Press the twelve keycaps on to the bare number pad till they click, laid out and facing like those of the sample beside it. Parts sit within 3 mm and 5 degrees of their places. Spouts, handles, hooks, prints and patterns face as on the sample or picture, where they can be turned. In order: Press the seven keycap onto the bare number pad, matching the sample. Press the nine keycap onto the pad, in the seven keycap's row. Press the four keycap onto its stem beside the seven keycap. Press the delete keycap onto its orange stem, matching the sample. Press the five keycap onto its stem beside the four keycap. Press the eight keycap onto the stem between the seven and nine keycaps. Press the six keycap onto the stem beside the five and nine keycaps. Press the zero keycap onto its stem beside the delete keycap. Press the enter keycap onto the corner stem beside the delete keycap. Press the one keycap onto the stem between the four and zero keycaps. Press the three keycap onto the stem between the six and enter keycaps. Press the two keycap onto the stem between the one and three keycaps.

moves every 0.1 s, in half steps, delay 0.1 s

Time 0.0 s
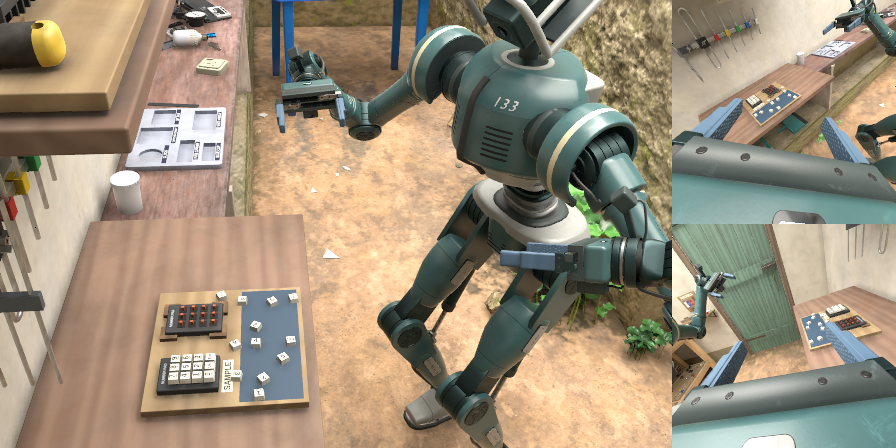C536 R491662549509514401401511492110e523706641 L567648434416530546555544571110e649687443

hold
R500494500 L500494500
R500480500e498480499 L500480500e500480500
R500464500e500464500 L500464500e500464500
R500456500e500456500 L500456500e500456500
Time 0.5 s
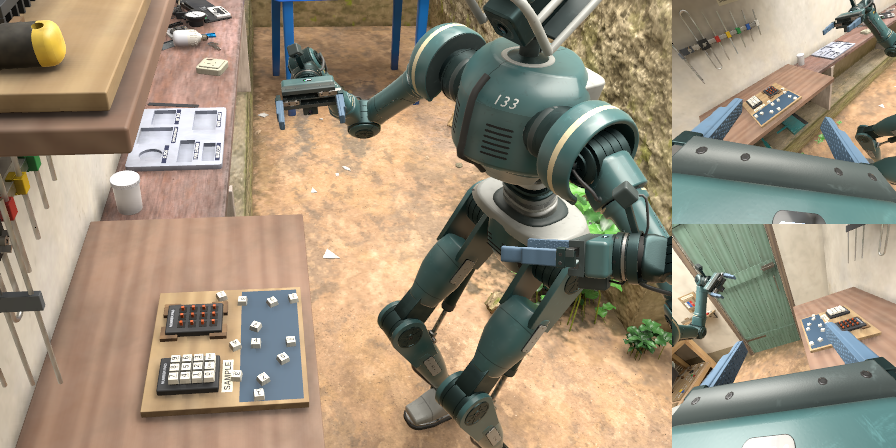C536 R491658549509514401401511492110e523705641 L566644434416530546555544571110e649685443

R500458500e500458500 L500458500e500458500
R500466500e504464501 L500466500e501464503
R500484500e506480502 L500484500
hold
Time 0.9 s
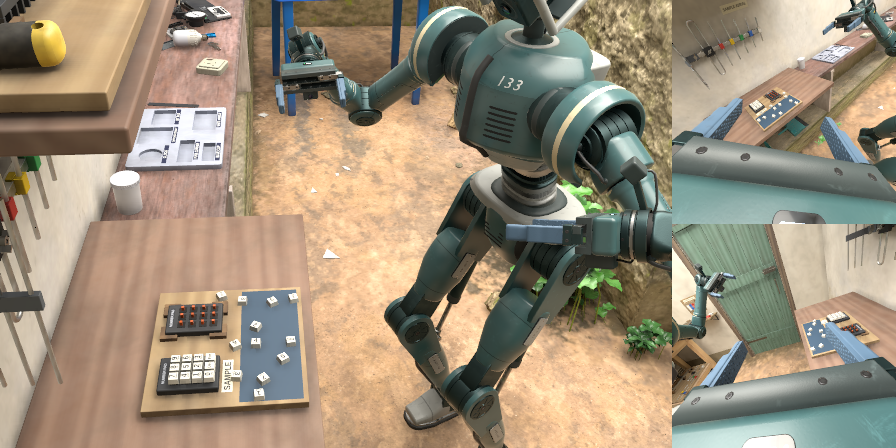C536 R491650549509514401401511492110e523695641 L567636434416530546555544571110e649676443

hold
hold
hold
hold
B503503500
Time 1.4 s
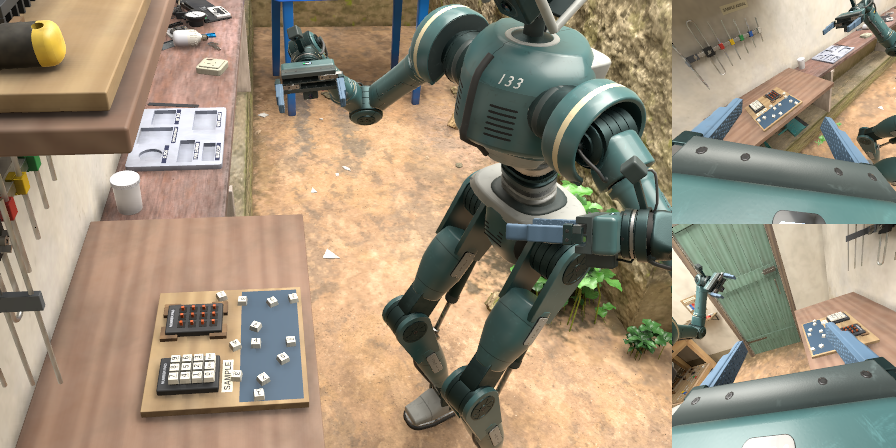C536 R491650549509514401401511492110e523695641 L566636434416530546555544571110e649676444

B508508500
B515514500
B522520500
B527526500
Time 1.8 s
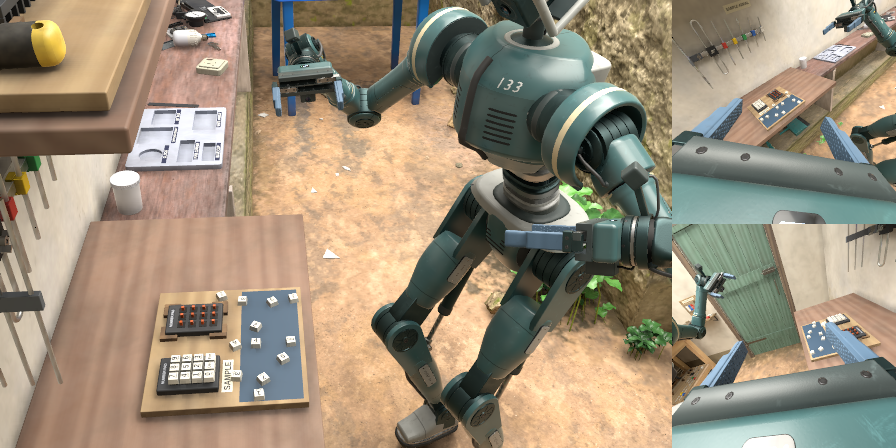C536 R488650542509514401401510492110e521695634 L564636427416530546555544571110e646676436

B531530500
B535533500
B537535500
B538536500
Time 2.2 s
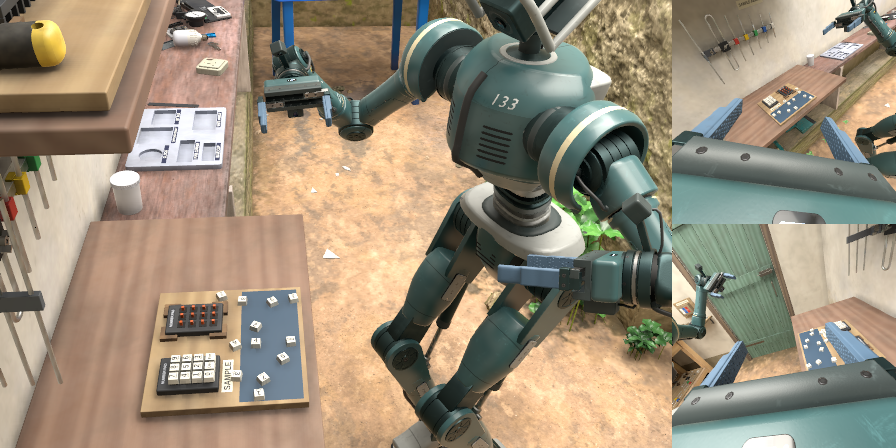C536 R483650525509514401401510492110e516695620 L559636411416530546555544571110e642676422

B537535500
B535533500
B532531500
B529527500
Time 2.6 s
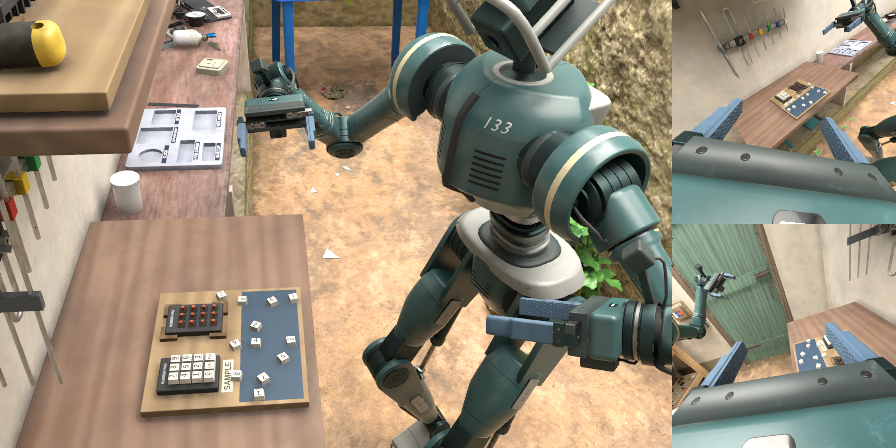C536 R476651504509514401401511492110e509695599 L551637390416530546555544571110e635676401

B524523499
B518517499
B512511500
B506505501
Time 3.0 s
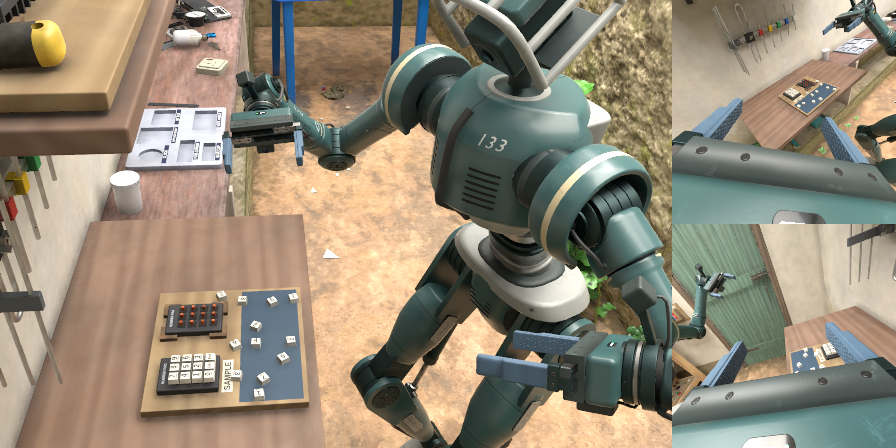C536 R471651492509514401401511492110e504695585 L547637377417530546555544571110e630676387

hold
hold
hold
R500500500
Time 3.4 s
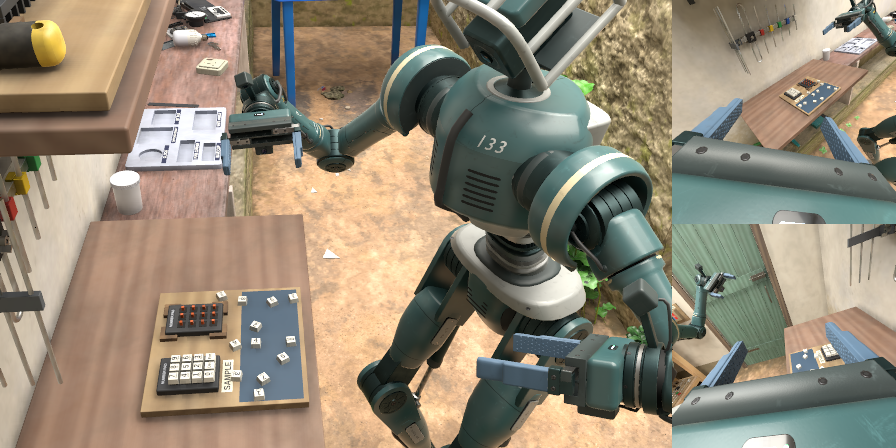C536 R471650491509514401401511492110e504695583 L547636376416530546555544571110e629676386

hold
hold
R501514488506496502460
R502530472515492503460
R502554451527486506460
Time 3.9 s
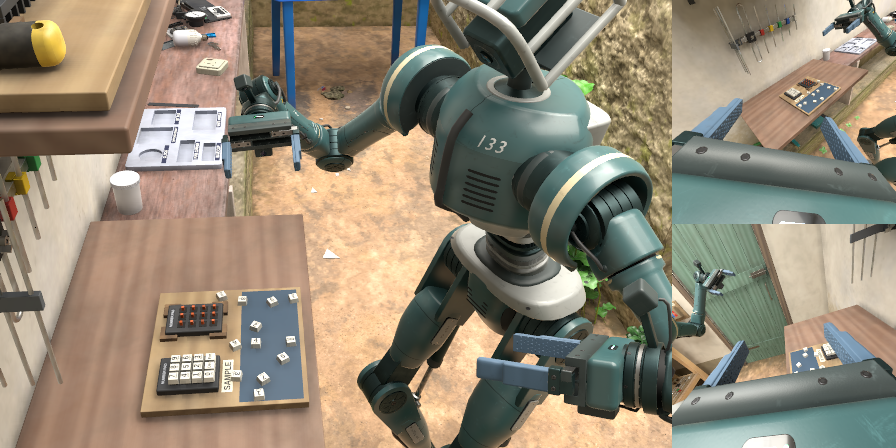C536 R471652489511517402401510490102e503694583 L547636376416530546555544571110e629676386

R501572433537480510460
R502582425540478512460
R502584425542478513460e443480431
R504586426541476515460
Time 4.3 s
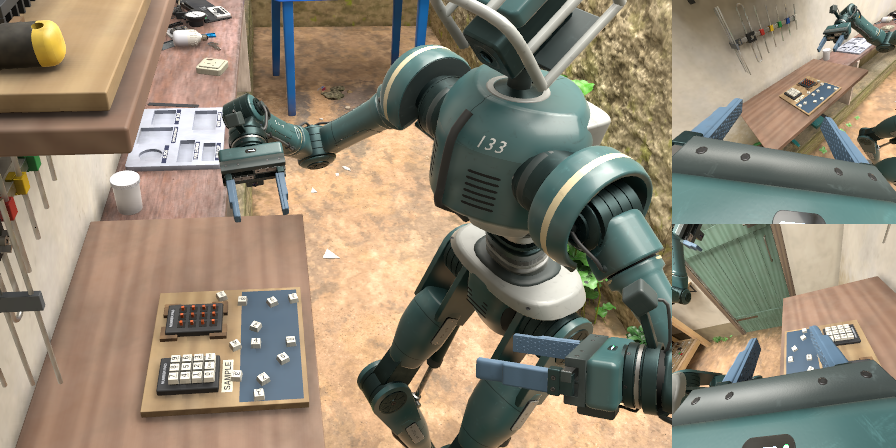C536 R472668475523543413403507478066e492689577 L547636376416530546555544571110e629676385

R505584424539476517465
R505584424538476518500
R504584426539476521500
R504584426538476523500
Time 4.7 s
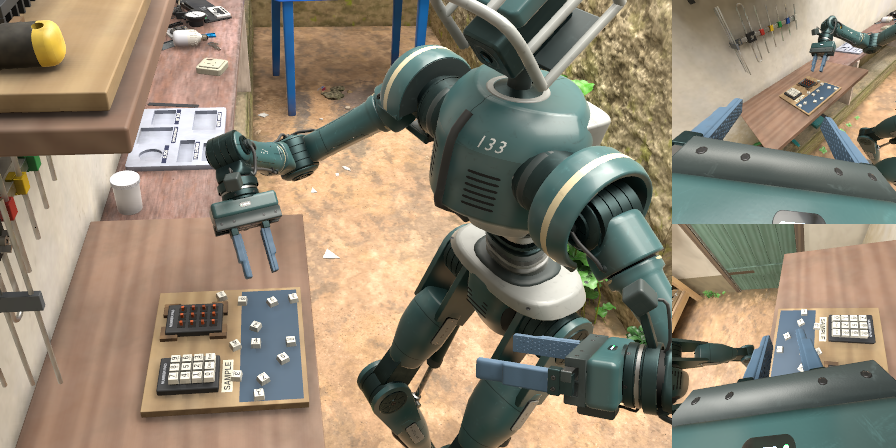C536 R473686459530569434408504462030e482685558 L547636376416530546555544571110e629676385

R504584426535476523500
R504584426535476523500
R504580428534476525500
R503564445524480521500
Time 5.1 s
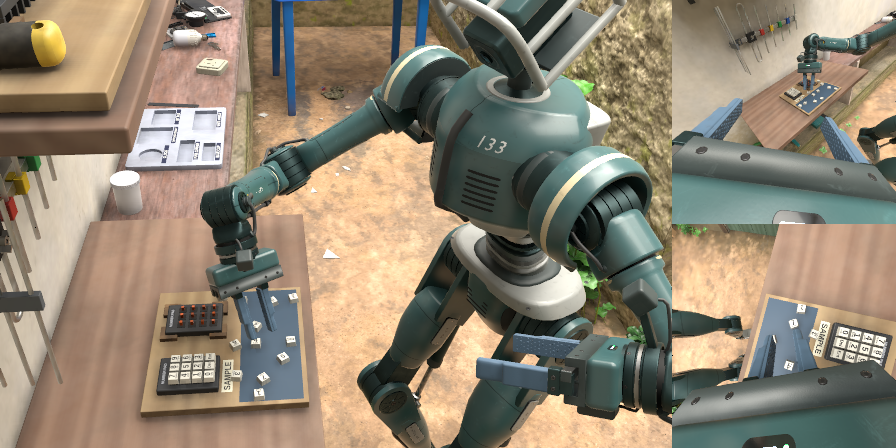C536 R474707441526590465417502444026e478677530 L547636376416530546555544571110e629676385

R501542462516488513500
R501520481507494507500
hold
R501500498
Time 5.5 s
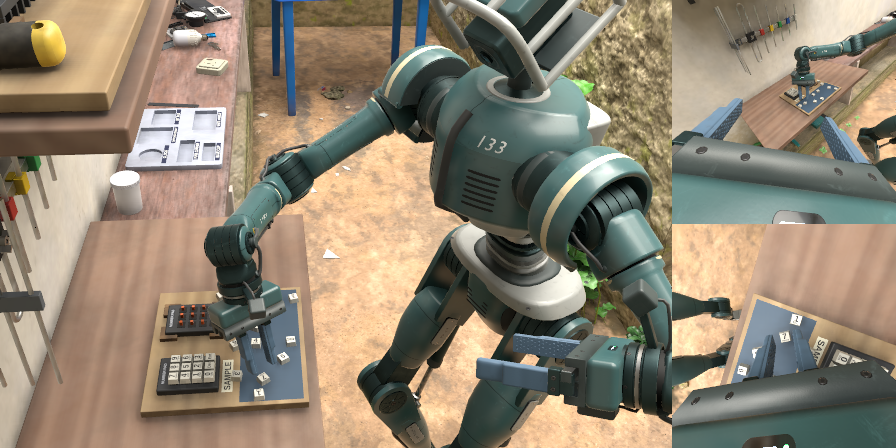C536 R474713436522594474421501438026e480675522 L547636376416530546555544571110e629676385

hold
R500502500
R504516498
R505528496498500499500
R504530498
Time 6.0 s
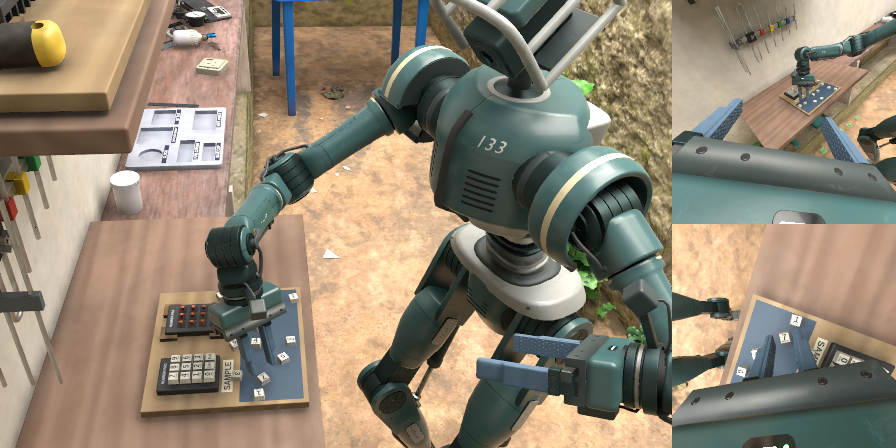C536 R475714436521594473421500439026e480676522 L547636376416530546555544571110e629676385

R500524500
R500514500
R500506500500500500483
hold
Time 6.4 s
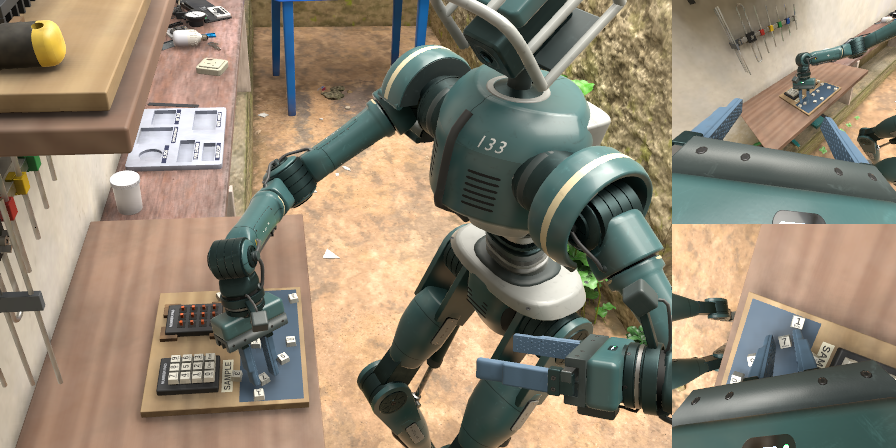C536 R475719435522594473421501439026e481678523 L547636376416530546555544571110e629676385

hold
hold
R500496500
R496478502500506500500e500500500
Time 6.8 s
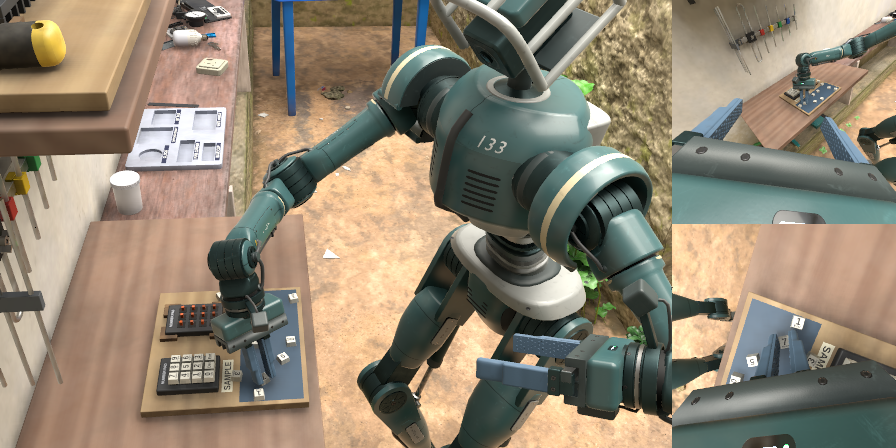C536 R475719435522594473421501438014e481678523 L547636376416530546555544571110e629676385

R491458506500514500500
R478458514500532500500
R463470523500554500500
R450486532501574498500
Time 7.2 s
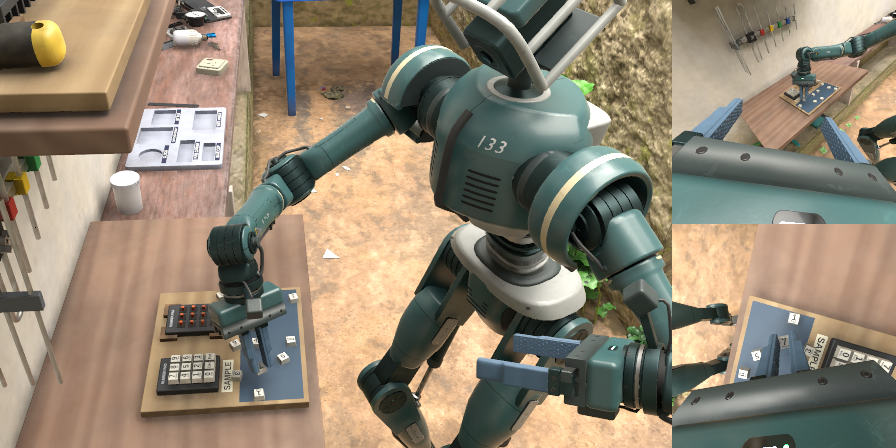C536 R472711437516594469412500453014e479677527 L547636376416530546555544571110e629676385

R441496538500584500500
R437500540500590500500e502518537
R436500542500592500500e506518528
R438502543501592498500e505514518
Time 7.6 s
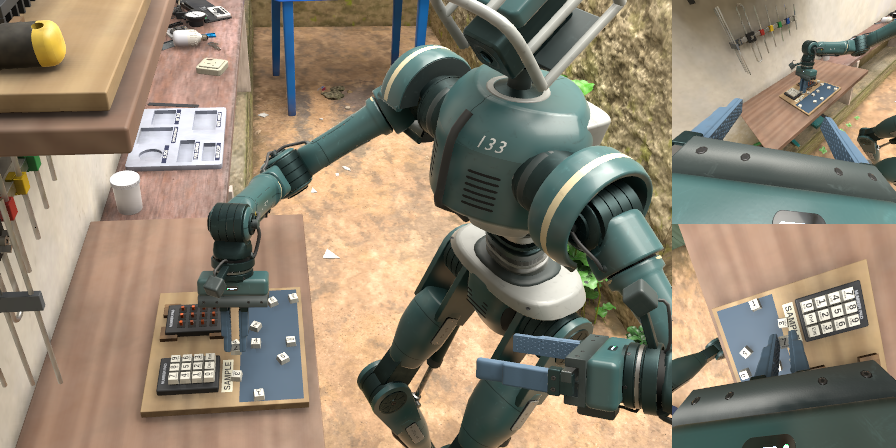C536 R461710445498594465400501506014e479680534 L547636376416530546555544571110e629676385

R437500544501594498500e504508512
R437500544502594501500
R437500547502592501500e493490503
R442504548501592498500e481472507
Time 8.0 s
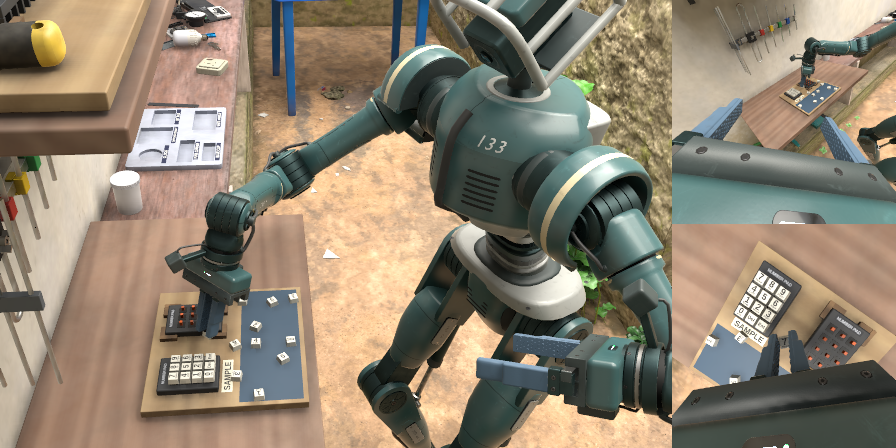C536 R447710454477594475427500568014e480682536 L547636376416530546555544571110e629676386

R443502546501588498500e474458507
R456502538500570500500e477462502
R471502526500548500500e484470502
R487502513500524500500e491482499
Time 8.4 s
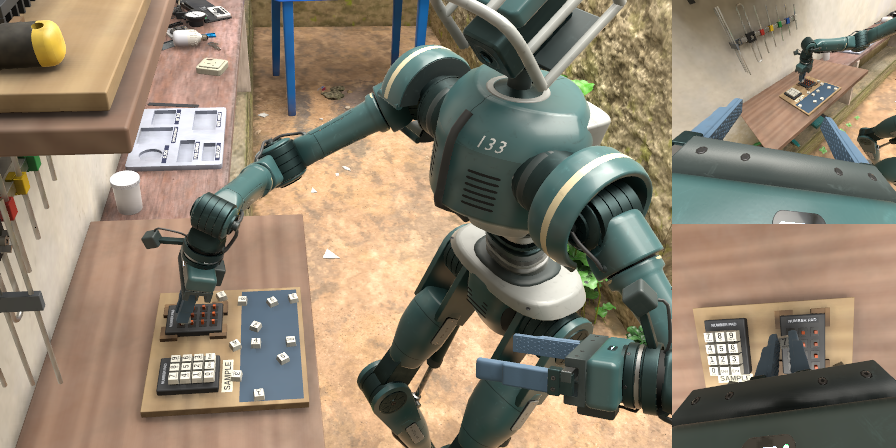C536 R436711464467594494480500598014e475675537 L547636376416530546555544571110e629676385

R495502504500508500500
hold
hold
R499504497500502500500
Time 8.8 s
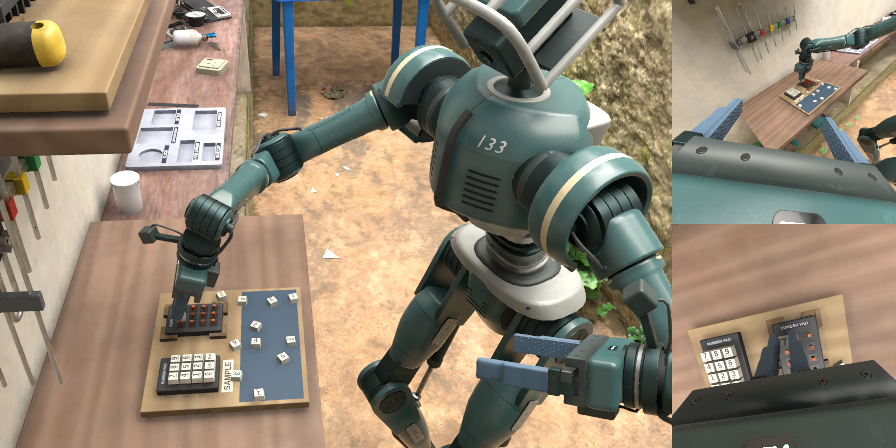C536 R434711465467594497491500600014e474673537 L547636376416530546555544571110e629676385

R498508496500504500500
R497514498
R498518499
R500522500
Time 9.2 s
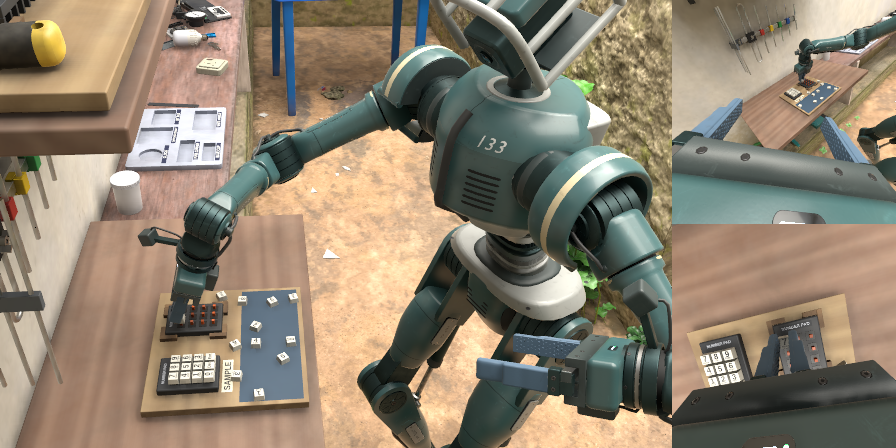C536 R433713465466594498493499600014e475673536 L547636376416530546555544571110e629676385

R501522498
R500528500
R500528500
R500530500
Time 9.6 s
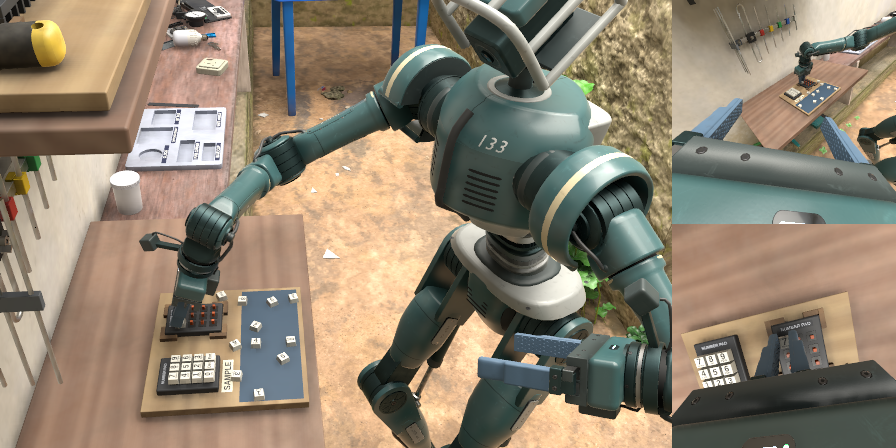C536 R433715465466594498493500600014e475674536 L547636377416530546555544571110e629676386

hold
hold
R500514500
R500502500501500498510
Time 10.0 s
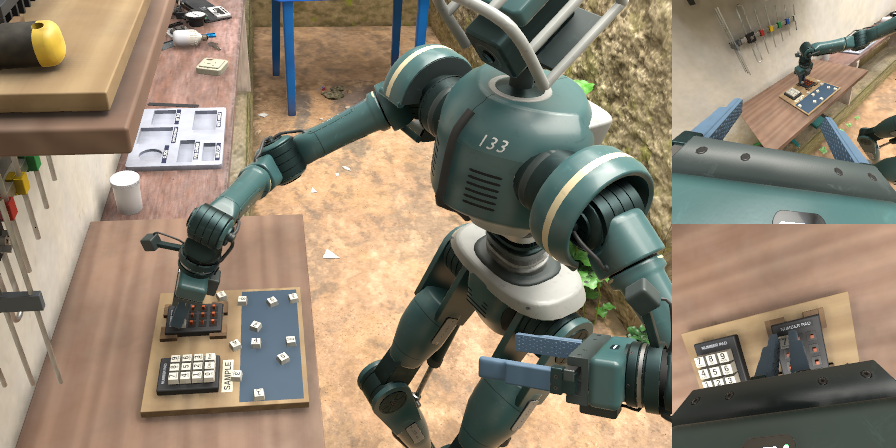C536 R433715465465594498493500600014e475674537 L547636377416530546555544571110e629676386

R500498500501500498505
hold
hold
R500496500500500500507
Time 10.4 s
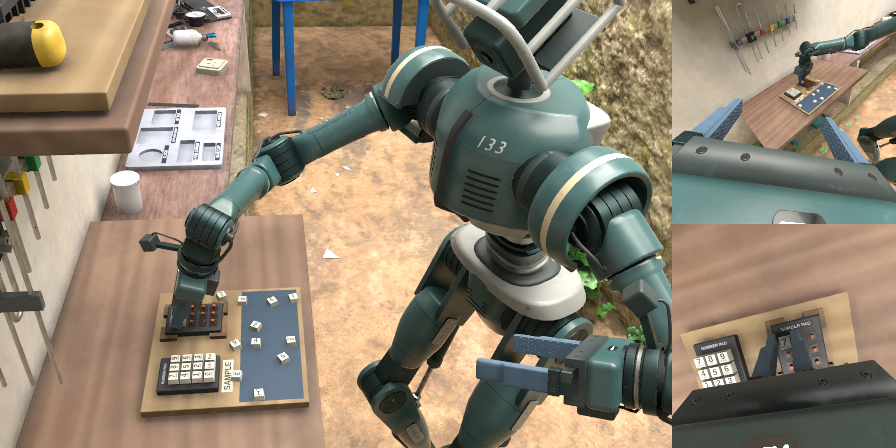C536 R433715465466594499493499600019e475674536 L547636376416530546555544571110e629676385

R504482498500498500500
R511468495499494502500
R533474486497478508500
R562490476497462515500
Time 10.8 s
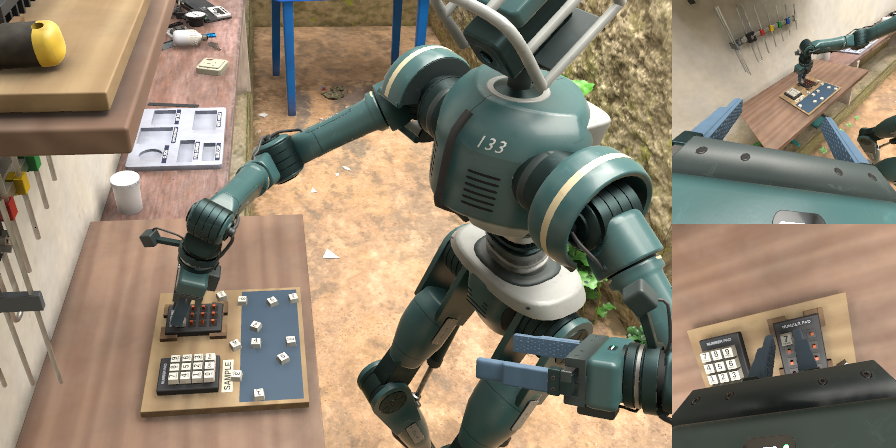C536 R434712464466594497491499600026e475673537 L547636376416530546555544571110e629676385

R585504466494448520500
R596508461493442522500
R582510468493452517500
R558510478493468510500
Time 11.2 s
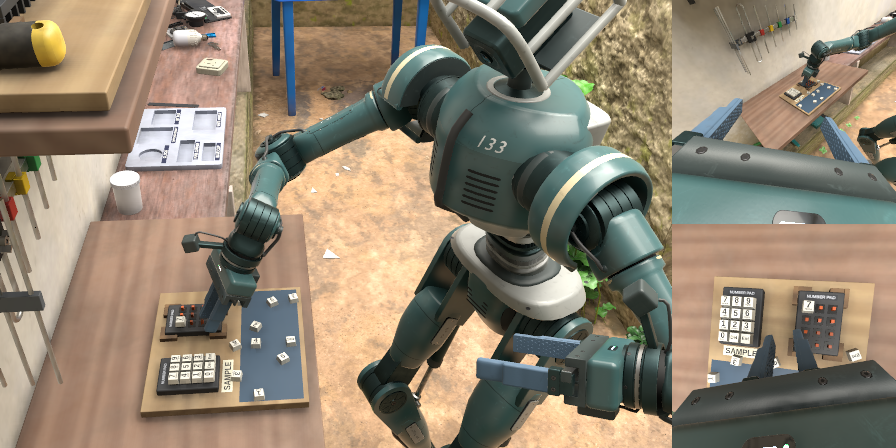C536 R453711457457587477453499588026e476677543 L547636376416530546555544571110e629676385

R528506490495484504500
R509504497499494502500
hold
hold
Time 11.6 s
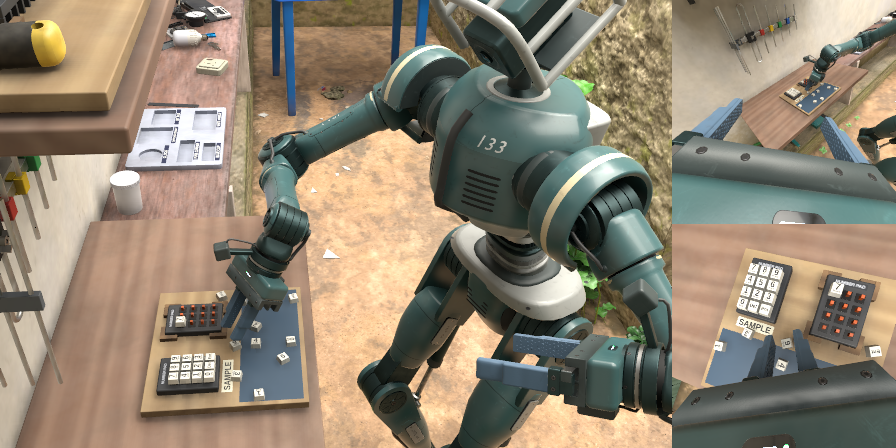C536 R459712455456585471444500583026e477678545 L547636376416530546555544571110e629676385

R499514497
R499528497500498500500
R500532500
R499526502
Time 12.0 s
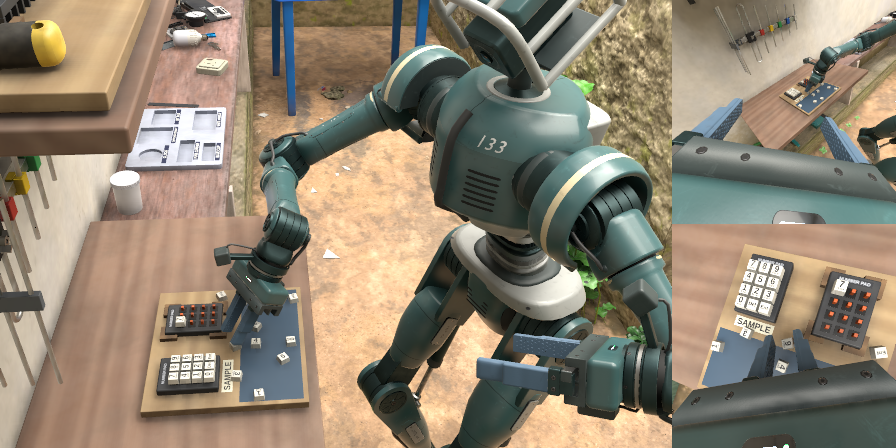C536 R459715454457585470443500582026e477679545 L547636376416530546555544571110e629676385

R500516500
R500506500500500500483
hold
R500500500
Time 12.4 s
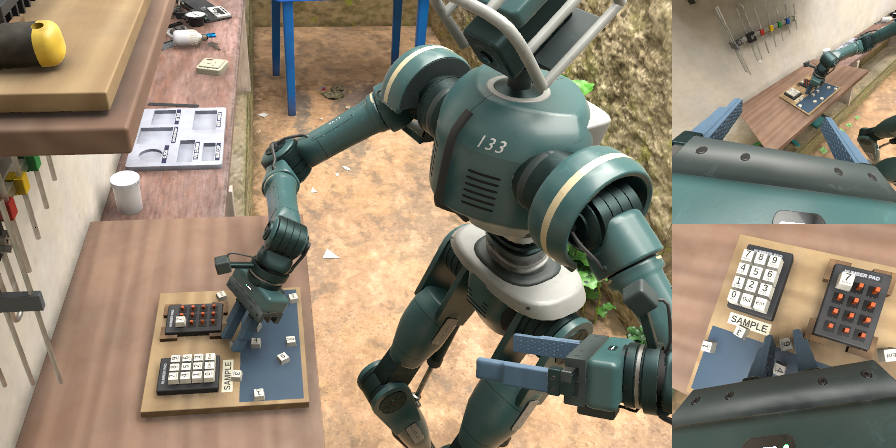C536 R458719454457585470443500582023e478681545 L547636376416530546555544571110e629676385

hold
R500496500
R497476501500496500494
R491458506500490500504
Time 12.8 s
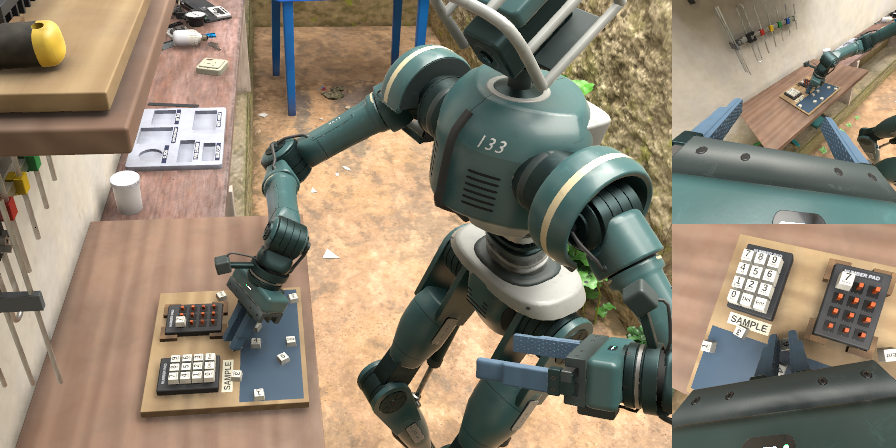C536 R459718454457585470443500582015e478681545 L547636376416530546555544571110e629676385

R480458516500476500500
R467470524500462500500
R456484531498448499500
R451496537498438499500
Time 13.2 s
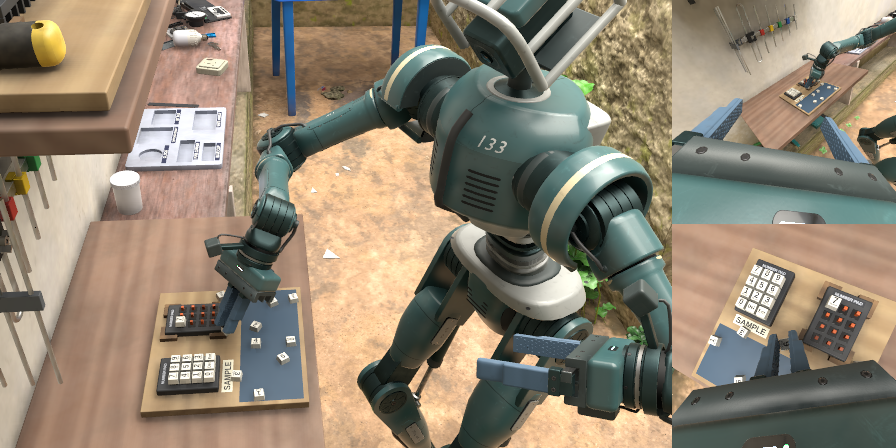C536 R453710458464585461426500567015e475674556 L547636376416530546555544571110e629676385

R447498539500434500500
R446498541500432500500
R446500541500432500500
R448502538497436501500
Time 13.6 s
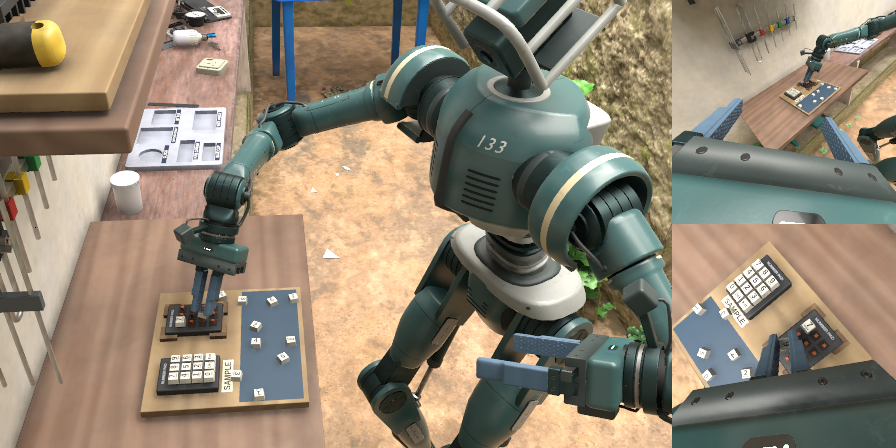C536 R443710466484585450405501531015e474669565 L547636376416530546555544571110e629676386

R461502529497450501500
R475502519499464502500
R489502509502480501500
R498502503
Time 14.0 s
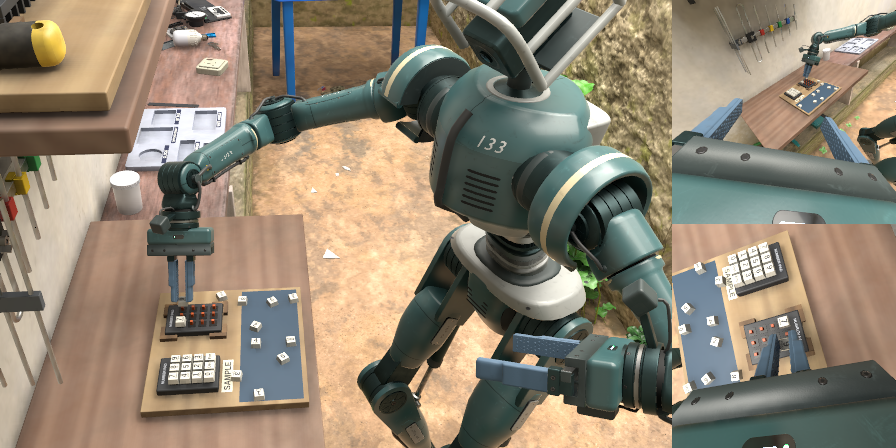C536 R434710473505584447400501492015e473666564 L547636376416530546555544571110e629676386

hold
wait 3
R500502500
hold
hold
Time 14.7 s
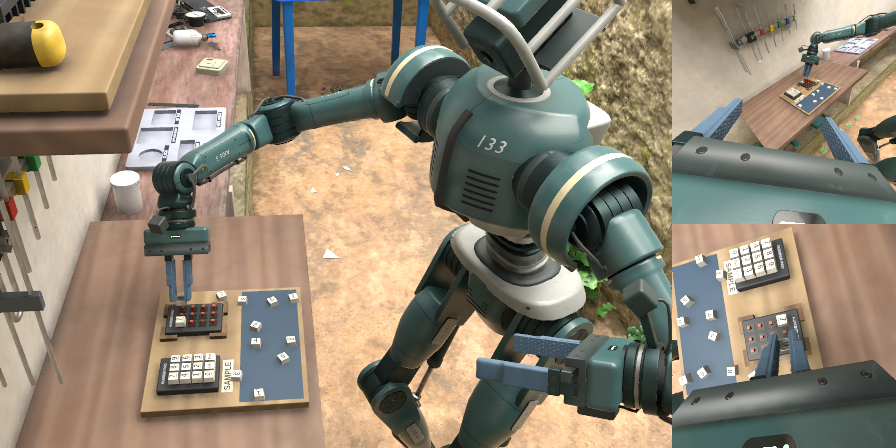C536 R434711473505585447400501491015e473666564 L547636376416530546555544571110e629676385

hold
R500506500
R500510500502498501500
R500516500
R500518500
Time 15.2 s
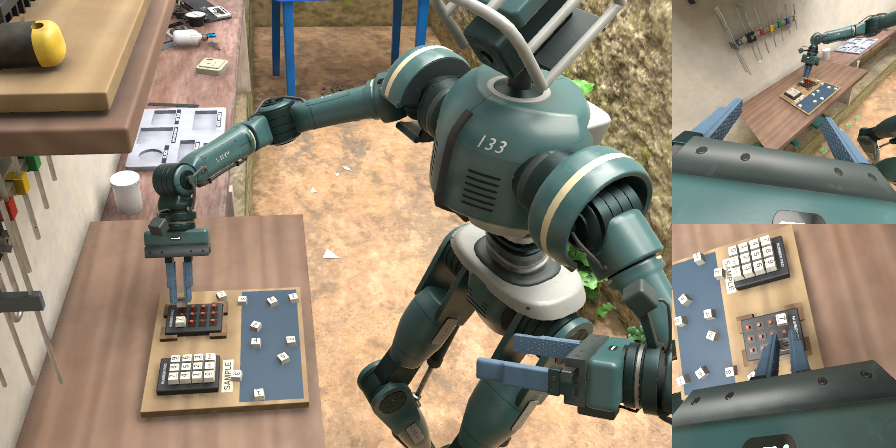C536 R434712473506585448400501491015e473667564 L547636376416530546555544571110e629676385

R500522500
R498520499
R500522500
R500528500
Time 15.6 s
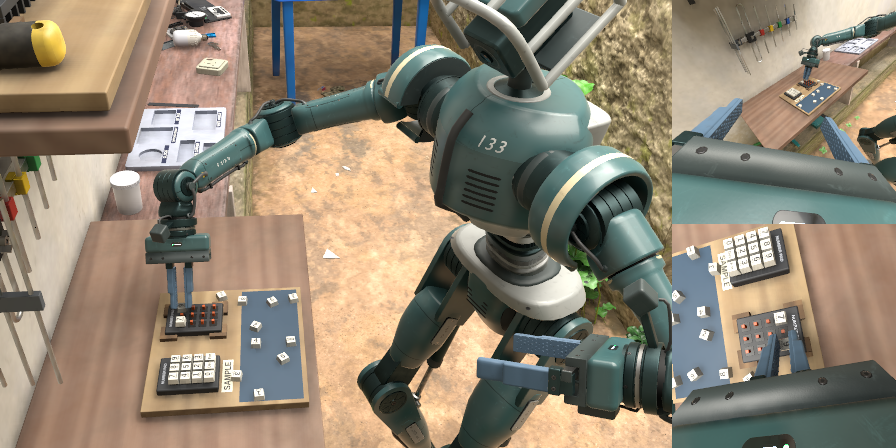C536 R434715472505585448400500490015e474668563 L547636376416530546555544571110e629676385

R499530502
hold
hold
R500536500
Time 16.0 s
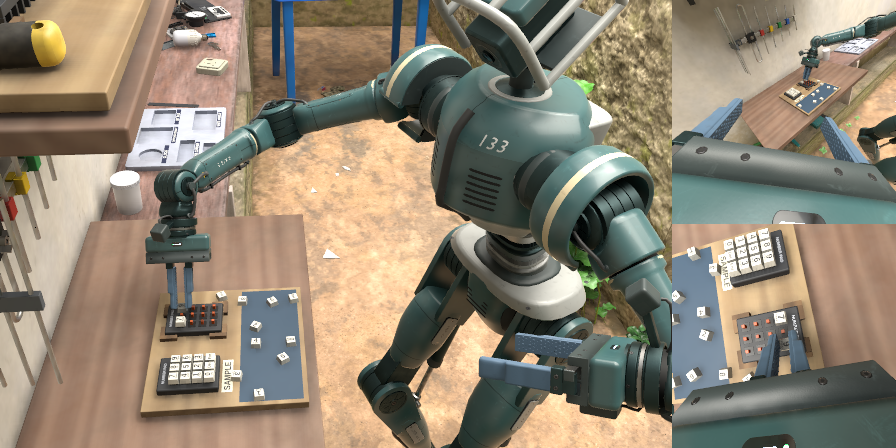C536 R434715472505584447400500490015e474668563 L547636377416530546555544571110e629676386

R500538500
hold
hold
hold
